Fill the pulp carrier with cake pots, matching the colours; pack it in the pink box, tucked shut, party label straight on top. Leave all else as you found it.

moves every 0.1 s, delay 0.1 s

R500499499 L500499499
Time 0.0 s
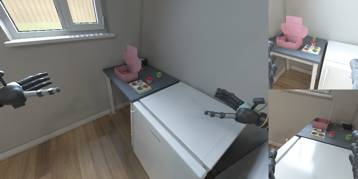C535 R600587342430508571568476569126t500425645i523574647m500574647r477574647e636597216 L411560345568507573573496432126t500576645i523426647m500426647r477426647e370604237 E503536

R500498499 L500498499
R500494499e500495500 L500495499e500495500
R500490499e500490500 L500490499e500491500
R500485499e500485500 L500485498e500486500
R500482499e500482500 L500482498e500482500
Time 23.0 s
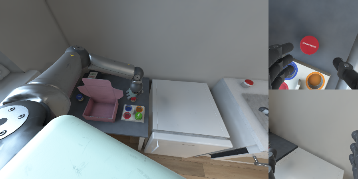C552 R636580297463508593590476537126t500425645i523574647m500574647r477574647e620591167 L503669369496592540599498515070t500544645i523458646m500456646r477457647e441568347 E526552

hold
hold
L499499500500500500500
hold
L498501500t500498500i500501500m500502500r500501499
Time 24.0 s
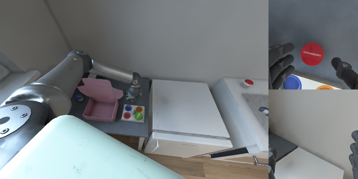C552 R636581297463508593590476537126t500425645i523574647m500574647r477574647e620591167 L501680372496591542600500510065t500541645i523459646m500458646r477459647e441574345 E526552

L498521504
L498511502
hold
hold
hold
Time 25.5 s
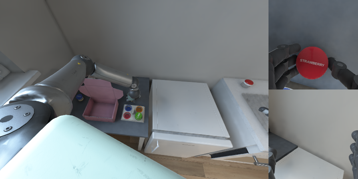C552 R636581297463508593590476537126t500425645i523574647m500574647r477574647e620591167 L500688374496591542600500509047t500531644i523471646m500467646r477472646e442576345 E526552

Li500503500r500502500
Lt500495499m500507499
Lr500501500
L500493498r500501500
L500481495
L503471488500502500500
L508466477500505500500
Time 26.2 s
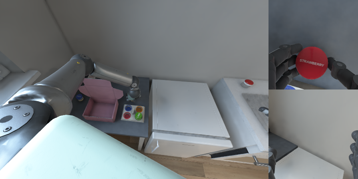C552 R636581297463508593590476537126t500425645i523574647m500574647r477574647e620591167 L500683373496590542600500509046t500531644i523473646m500467646r477473646e441573345 E526552

L508468466500508500500
L501476457500510500500
L491485451500511500500
L482492451500511500500e487497498
L477497452500510500500
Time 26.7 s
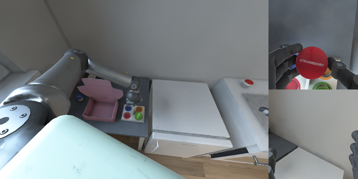C552 R636581297463508593590476537126t500425645i523574647m500574647r477574647e620591167 L500670352504590543600500492046t500531644i523473646m500467646r477474646e436569346 E526552

L476501453500510500500
L475503453499509500500
L475502455499509500500
L477501461500508500500
L482501470500506500500
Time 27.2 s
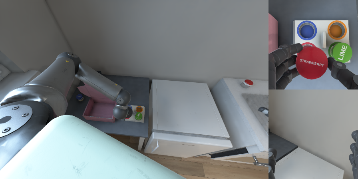C552 R636581298463508593590476537126t500425645i523574647m500574647r477574647e620591167 L488671327511591541597500474046t500531644i523473646m500467646r477474646e427574343 E526552

L488501481500504500500e497502497
L495500492e502499501
Le502500501
hold
hold
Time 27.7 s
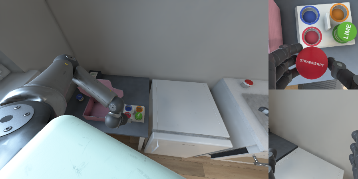C552 R636581298463508593590476537126t500425645i523574647m500574647r477574647e620591167 L484671321513591540595500470046t500531644i523473646m500467646r477474646e426574342 E526552

L501501511
L504503523
L505506531
L506509532
L504517522
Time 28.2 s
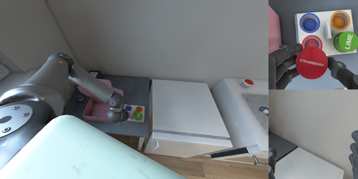C552 R636580298463508593590476537126t500425645i523574647m500574647r477574647e620591167 L487673331513591540595500470046t500531644i523473646m500467646r477474646e421571341 E526552

L502524510
L500523502
L499518499
L498515498
L499512500
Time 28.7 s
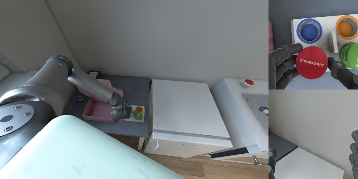C552 R636580298463508593590476537126t500425645i523574647m500574647r477574647e620591167 L488684335513591540595500470046t500531644i523473646m500467646r477474646e421575340 E526552

L499507499
L499503499
L499500499500500500500
hold
hold
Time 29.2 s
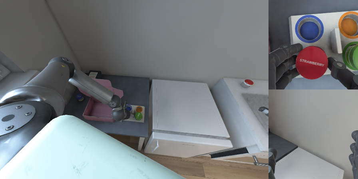C552 R636580298463508593590476537126t500425645i523574647m500574647r477574647e620591167 L488687336513591540595500470046t500531644i523473646m500467646r477474645e421576340 E526552

Lt500496500m500506500
Lt500499500m500502500
L499499499t500501500i500499500m500499500
L499498499r500499500
Lt500501500i500498500m500499500r500498500
L499496500t500501500i500498500m500499500
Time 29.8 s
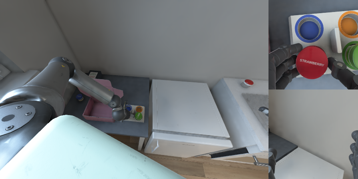C552 R636580298463508593590476537126t500425645i523574647m500574647r477574647e620591167 L488686335513591540595500470049t500532645i523472646m500466647r477473646e421576340 E526552

L499485500t500503500i500496500m500497500r500496500e499491502
L497473500500499500500t500508499i500491500m500493499r500491500
L487464502499496499500t500511500i500488501m500490500r500488501
L475460504499493498500t500510500i500488500m500491500r500488501
L464463507498491498500i500492500m500495500
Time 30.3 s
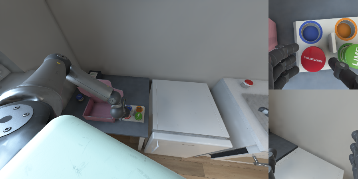C552 R636581297463508593590476537126t500425645i523574647m500574647r477574647e620591167 L484674336512591540596499474064t500540644i523463647m500458647r477464646e412568339 E526552

L457469510498490498500m500499500
L451476512498489498500m500502500r500498500
L449481512498490498500m500502500
L449483510498491499500
L448483509498492499500
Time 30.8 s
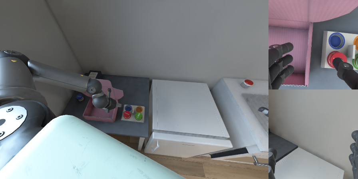C552 R636581298463508593590476537126t500425645i523574647m500574647r477574647e620591167 L461660342509592538600494492070t500544645i523457646m500457647r477458647e384557317 E526552

L449483507498493499500
L448481506499493500500
L449480504499494501500e476499443
L450478504498494500500e482501445
L451477504498494500500e487500451
